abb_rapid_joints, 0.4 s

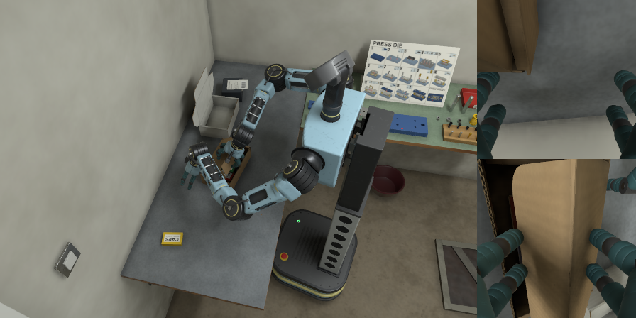R joints 84 5 -101 95 58 -80 96, 455 70 134, 41 1 -91, 91 1 41, 56, tips 19 -36 131, 19 36 131, -19 36 131, -19 -36 131. L joints 44 28 -48 83 37 -83 -52, 587 183 75, 31 1 -95, -3 100 0, 100, tips 19 58 131, 19 -58 131, -19 -58 131, -19 57 131. Torso joints 742. Base. Camera -102 936 1462, 30 -53 -79, -90 -43 -6
T_ROB_R: MoveAbsJ [84.3,4.6,-101.4,95.4,58.2,-80.2,95.8], vmax, fine, tool0;
T_ROB_R: g_MoveTo 55.9;
T_ROB_R: Set_thumb [19.1,-36.0,130.8];
T_ROB_R: Set_index [18.6,36.1,131.1];
T_ROB_R: Set_middle [-18.6,36.2,131.0];
T_ROB_R: Set_ring [-18.6,-36.4,131.2];
T_ROB_L: MoveAbsJ [44.1,27.6,-47.9,82.5,36.6,-83.3,-51.9], vmax, fine, tool0;
T_ROB_L: g_MoveTo 99.8;
T_ROB_L: Set_thumb [18.5,58.2,131.2];
T_ROB_L: Set_index [18.6,-57.8,131.2];
T_ROB_L: Set_middle [-18.6,-57.7,131.1];
T_ROB_L: Set_ring [-18.6,57.4,131.2];
Set_torso [742.4];
Set_base [0.0,0.0,0.0];

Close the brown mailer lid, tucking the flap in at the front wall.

T_ROB_R: MoveAbsJ [81.5,4.3,-104.0,97.6,54.4,-79.9,99.9], vmax, fine, tool0;
T_ROB_R: g_MoveTo 54.2;
T_ROB_R: Set_thumb [18.1,-35.0,131.8];
T_ROB_R: Set_index [18.6,34.7,131.0];
T_ROB_R: Set_middle [-18.6,34.9,130.7];
T_ROB_R: Set_ring [-18.6,-34.7,131.2];
T_ROB_L: MoveAbsJ [44.1,27.5,-47.9,82.4,36.7,-83.3,-51.9], vmax, fine, tool0;
T_ROB_L: g_MoveTo 100.1;
T_ROB_L: Set_thumb [18.5,57.5,131.2];
T_ROB_L: Set_index [18.6,-58.2,131.1];
T_ROB_L: Set_middle [-18.6,-58.5,131.1];
T_ROB_L: Set_ring [-18.6,57.7,131.2];
Set_base [-0.1,0.0,0.0];
